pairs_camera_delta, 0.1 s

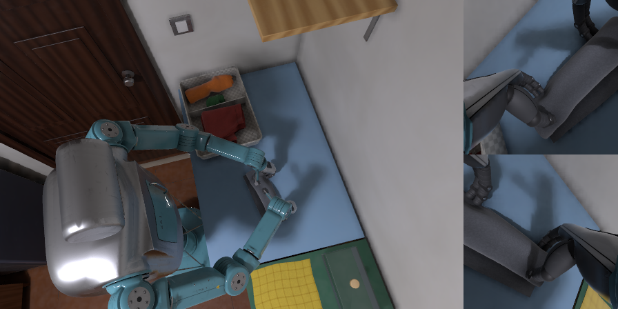R 204 249 1194, -28 46 84, 91 -16 39, 55, tips 15 12 124, 21 82 125, 4 82 125. L 131 103 1258, -28 46 84, -91 16 -39, 56, tips 15 -11 124, 21 -82 125, 4 -82 125. Base. Camera 2044, -7 -37 -93

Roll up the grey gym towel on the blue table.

R: position x=+0 y=+0 z=+0 grip=-4 thumb thumb_x=+0 thumb_y=+4 thumb_z=+0 index index_x=+0 index_y=-3 index_z=+0 middle middle_x=+0 middle_y=-3 middle_z=+0 | L: position x=+0 y=+0 z=+1 rotation rx=+0.0 ry=-0.1 rz=+0.0 grip=-3 thumb thumb_x=+0 thumb_y=-3 thumb_z=+0 index index_x=+0 index_y=+2 index_z=+0 middle middle_x=+0 middle_y=+3 middle_z=+0 | base forward=+0 left=+0 turn_left=+0.0
